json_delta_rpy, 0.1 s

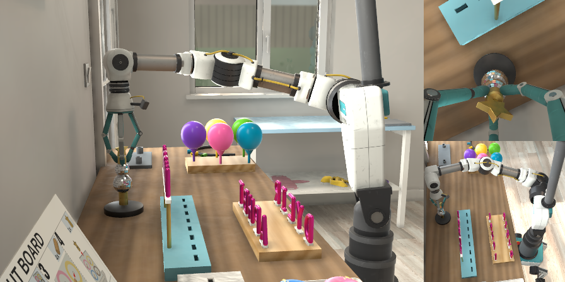R 734 -11 161, -1 0 -100, 69 73 0, 19, tips 0 -15 198, 13 8 198, -16 8 199. Base. Camera 283 1389 493, 13 -97 -19, -99 -13 0

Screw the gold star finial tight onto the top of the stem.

{"arm": {"rotation": {"roll": 0.0, "pitch": 0.0, "yaw": -0.2}, "grip": 0.02}}
